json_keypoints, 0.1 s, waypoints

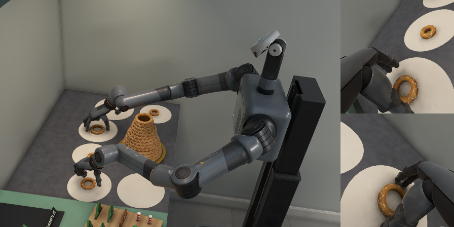R 759 -229 17, 0 0 -100, 98 17 0, 87, tips 17 -5 123, 28 98 125, 6 99 124, -13 40 67. L 703 146 44, 0 1 -100, -87 50 1, 93, tips 17 8 123, 29 -101 125, 6 -102 124, -13 -40 66. Base. Camera 385 1317 1233, 1 -82 -57, -99 -9 11
{"right": {"points": [759.6, -228.9, 137.1, 706.5, -238.3, 17.3, 811.7, -219.7, 16.8], "thumb": [16.5, -4.8, 123.5], "index": [28.3, 98.3, 124.8], "middle": [5.6, 98.6, 124.4], "ring": [-13.1, 40.4, 67.1]}, "left": {"points": [703.0, 144.9, 163.6, 653.5, 173.7, 43.9, 751.7, 117.6, 43.3], "thumb": [16.7, 8.0, 123.4], "index": [28.6, -101.2, 125.1], "middle": [5.6, -102.0, 124.2], "ring": [-13.1, -40.4, 66.2]}, "base": [0.0, 0.0, 0.000]}

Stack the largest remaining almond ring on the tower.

{"right": {"points": [760.2, -229.1, 135.1, 707.1, -238.5, 15.5, 811.6, -219.6, 14.8], "thumb": [16.3, -4.4, 123.2], "index": [28.2, 98.4, 124.9], "middle": [5.6, 98.5, 124.4]}, "left": {"points": [702.9, 144.8, 163.8, 653.6, 173.5, 44.2, 751.5, 117.8, 43.5], "thumb": [16.8, 7.9, 123.4], "index": [28.2, -100.8, 124.9], "middle": [5.6, -102.2, 124.2], "ring": [-13.4, -40.9, 65.1]}, "base": [0.1, 0.0, 0.001]}
